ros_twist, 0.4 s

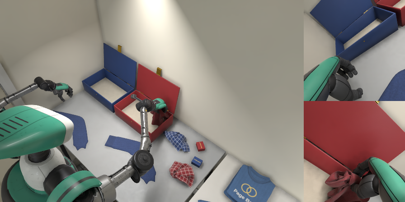R 717 -7 124, 18 0 -98, 98 -1 18, 8, tips 9 40 123, 21 62 125, 5 63 125, -13 59 122, -28 59 110. L 410 515 115, 0 1 -100, -100 -6 0, 36, tips 15 -22 125, 21 -72 125, 4 -73 125, -12 -73 122, -28 -75 109. Base. Camera 0 -621 1205, 50 47 -73, 67 -74 -1

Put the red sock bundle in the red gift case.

right_twist: {linear: {x: -0.005, y: 0.000, z: -0.018}, angular: {x: -0.02, y: -0.09, z: 0.01}}
right_gripper: {position: 0.000}
right_thumb: {thumb_x: 0.000, thumb_y: 0.000, thumb_z: 0.000}
right_index: {index_x: 0.000, index_y: 0.000, index_z: 0.000}
right_middle: {middle_x: 0.000, middle_y: 0.000, middle_z: 0.000}
right_ring: {ring_x: 0.000, ring_y: 0.000, ring_z: 0.000}
right_little: {little_x: 0.000, little_y: 0.000, little_z: 0.000}
left_twist: {linear: {x: 0.000, y: 0.000, z: 0.000}, angular: {x: 0.00, y: 0.00, z: 0.00}}
left_gripper: {position: 0.036}
left_thumb: {thumb_x: 0.000, thumb_y: 0.000, thumb_z: 0.000}
left_index: {index_x: 0.000, index_y: 0.000, index_z: 0.000}
left_middle: {middle_x: 0.000, middle_y: 0.000, middle_z: 0.000}
left_ring: {ring_x: 0.000, ring_y: 0.000, ring_z: 0.000}
left_little: {little_x: 0.000, little_y: 0.000, little_z: 0.000}
cmd_vel: {linear: {x: 0.000, y: 0.000}, angular: {z: 0.000}}
